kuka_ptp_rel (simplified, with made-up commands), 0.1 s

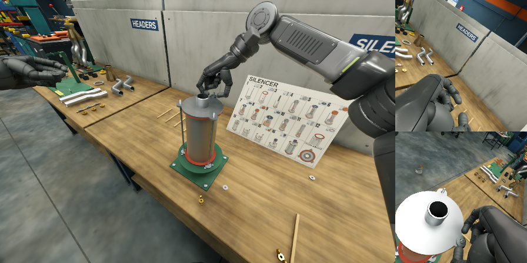R joints 121 29 -90 65 124 -78 -25, 586 -98 285, -13 3 -99, 42 91 -3, 14, tips 18 27 106, 18 67 108, 6 45 64, -10 43 57, -22 41 52. L joints 65 50 -4 96 79 -72 66, 591 312 366, 32 -88 -34, -94 -34 0, 7, tips 18 -31 107, 18 -63 108, 7 -44 74, -10 -40 66, -22 -39 59. Torso joints 175. Base. Head -5 31. Camera 172 -7 503, 75 -7 -66, -9 -100 2

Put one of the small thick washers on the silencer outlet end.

R: PTP_REL {A1 0.63, A2 -0.59, A3 0.47, A4 -1.28, A5 0.14, A6 -1.15, A7 -0.03}
R: GRIP(18.0)
R: SET_index({index_x -1.0, index_y 0.0, index_z 0.0})
R: SET_middle({middle_x 0.0, middle_y 0.0, middle_z 3.0})
R: SET_ring({ring_x 0.0, ring_y 0.0, ring_z 1.0})
R: SET_little({little_x 1.0, little_y -2.0, little_z 1.0})
L: GRIP(7.4)
